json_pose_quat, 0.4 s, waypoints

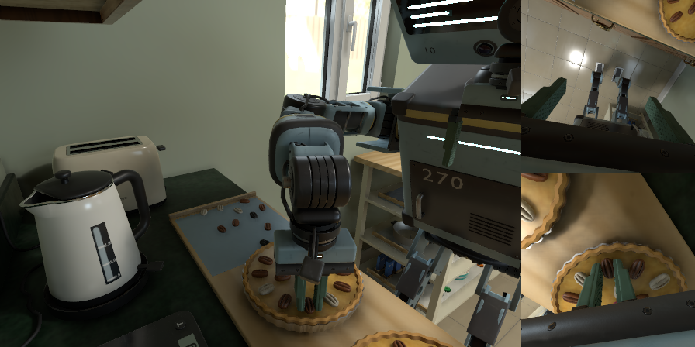R 595 -45 52, -1 -1 -100, 80 -61 0, 17. L 339 82 251, 0 0 -100, 0 -100 0, 110. Base. Camera 875 186 413, -58 -73 -37, -78 63 -1
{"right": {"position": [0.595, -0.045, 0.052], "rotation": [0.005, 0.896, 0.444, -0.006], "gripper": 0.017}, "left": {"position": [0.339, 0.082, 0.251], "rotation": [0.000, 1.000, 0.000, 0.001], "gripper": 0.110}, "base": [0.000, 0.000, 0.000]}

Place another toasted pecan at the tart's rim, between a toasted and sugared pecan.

{"right": {"gripper": 0.032}}
